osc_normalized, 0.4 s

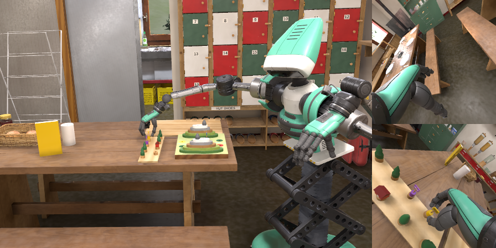R 667 -544 50, 4 0 -100, 100 -1 4, 24, tips 15 27 125, 24 67 126, 7 66 125, -10 40 66, -21 39 60. L 374 544 285, -1 0 -100, -100 0 1, 96, tips 15 12 123, 21 -106 124, 4 -106 125, -13 -107 122, -28 -104 102. Base. Camera 986 1407 693, -25 -92 -29, -96 27 -3

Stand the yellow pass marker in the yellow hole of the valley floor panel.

[-0.001, 0.002, -0.050, 0.000, 0.000, 0.000, 0.50, 0.000, 0.000, 0.000, 0.000, 0.000, 0.000, 0.000, 0.000, 0.000, 0.000, 0.000, 0.000, 0.000, 0.000, 0.000, 0.000, 0.000, 0.000, 0.000, 0.000, 0.000, -1.00, 0.000, 0.000, 0.000, 0.000, 0.000, 0.000, 0.000, 0.000, 0.000, 0.000, 0.000, 0.000, 0.000, 0.000, 0.000, 0.000, 0.000, 0.000]
